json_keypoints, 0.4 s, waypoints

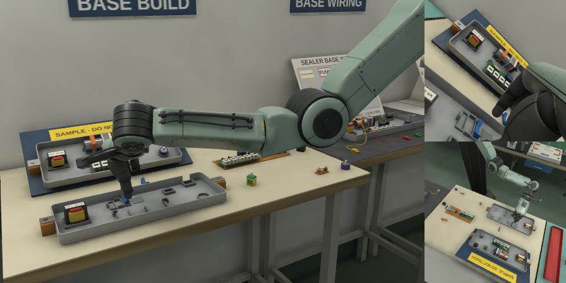R 678 365 72, 18 -25 -95, 83 -47 28, 24, tips 19 26 149, 19 86 150, 8 52 89, -13 48 80. Base. Camera 45 917 439, 54 -78 -31, -83 -56 -2
{"arm": {"points": [656.6, 395.2, 185.9, 660.0, 375.8, 65.5, 696.9, 354.9, 78.0], "thumb": [19.3, 26.0, 148.8], "index": [19.4, 86.2, 150.2], "middle": [7.9, 52.3, 89.2], "ring": [-13.2, 48.4, 80.0]}, "base": [0.0, 0.0, 0.000]}

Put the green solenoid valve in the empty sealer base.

{"arm": {"points": [653.4, 383.8, 194.7, 654.3, 364.2, 73.9, 694.9, 342.4, 87.2], "thumb": [19.3, 22.0, 148.8], "index": [19.4, 90.2, 150.2], "middle": [7.8, 52.4, 89.3], "ring": [-13.2, 48.4, 80.1]}}
